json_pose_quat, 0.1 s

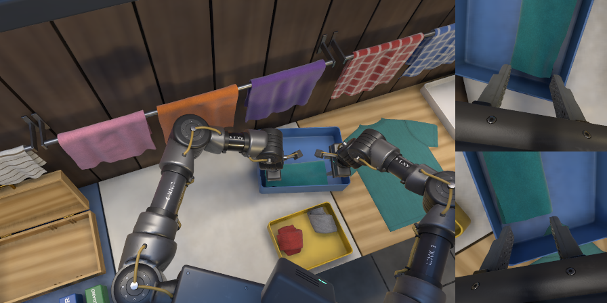R 621 -178 140, 18 12 -98, 93 29 21, 50. L 565 13 139, 25 -14 -96, -94 -26 -21, 54. Camera 79 79 1284, 41 9 -91, 23 -97 0
{"right": {"position": [0.621, -0.178, 0.140], "rotation": [0.037, 0.587, 0.802, 0.105], "gripper": 0.050}, "left": {"position": [0.565, 0.013, 0.139], "rotation": [0.025, -0.780, 0.609, -0.144], "gripper": 0.054}}

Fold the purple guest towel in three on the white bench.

{"right": {"position": [0.628, -0.178, 0.147], "rotation": [0.059, 0.567, 0.806, 0.160], "gripper": 0.054}, "left": {"position": [0.570, 0.005, 0.145], "rotation": [0.040, -0.757, 0.614, -0.218]}}
